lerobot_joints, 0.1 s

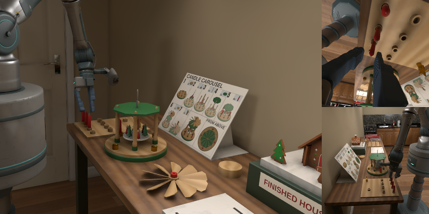R joints -30 50 108 -26 39 155, 457 163 92, -8 -36 -93, 98 -21 0, 29. Torso joints 375. Base. Camera -234 -1080 481, 64 72 -25, 75 -66 5
{"j1.pos": -29.6, "j2.pos": 50.2, "j3.pos": 108.5, "j4.pos": -26.1, "j5.pos": 39.1, "j6.pos": 154.6, "grip.pos": 32, "t1.pos": 375.0, "forward.pos": 0.0, "left.pos": 0.0, "turn_left.pos": 0.0}

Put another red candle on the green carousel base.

{"j1.pos": -28.8, "j2.pos": 52.9, "j3.pos": 108.6, "j4.pos": -28.2, "j5.pos": 36.6, "j6.pos": 156.3, "grip.pos": 32, "t1.pos": 374.9, "forward.pos": 0.1, "left.pos": 0.0, "turn_left.pos": 0.0}
